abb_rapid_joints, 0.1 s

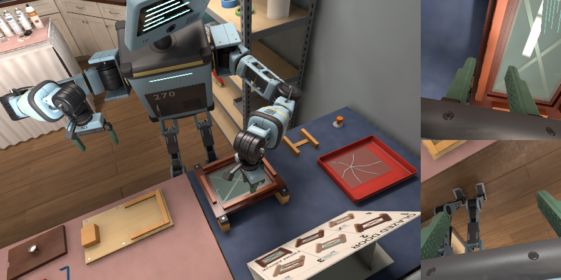R joints 126 68 -79 130 108 -104 64, 358 -297 278, 1 0 -100, 0 -100 0, 110. L joints 100 30 -68 80 76 -103 -31, 581 196 159, 0 1 -100, -97 -22 0, 38. Torso joints 432. Base. Camera 1036 61 904, -68 4 -73, 18 98 -11
T_ROB_R: MoveAbsJ [126.1,68.4,-79.3,129.8,107.7,-103.6,63.9], vmax, fine, tool0;
T_ROB_R: g_MoveTo 110.0;
T_ROB_L: MoveAbsJ [100.5,29.9,-68.1,80.3,75.6,-103.0,-30.6], vmax, fine, tool0;
T_ROB_L: g_MoveTo 38.3;
Set_torso [432.1];
Set_base [0.0,0.0,0.0];

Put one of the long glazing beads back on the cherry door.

T_ROB_R: MoveAbsJ [126.1,68.5,-79.3,129.7,107.7,-103.6,63.8], vmax, fine, tool0;
T_ROB_L: MoveAbsJ [99.8,30.1,-68.2,80.5,75.1,-102.3,-30.4], vmax, fine, tool0;
Set_base [0.0,0.1,0.0];
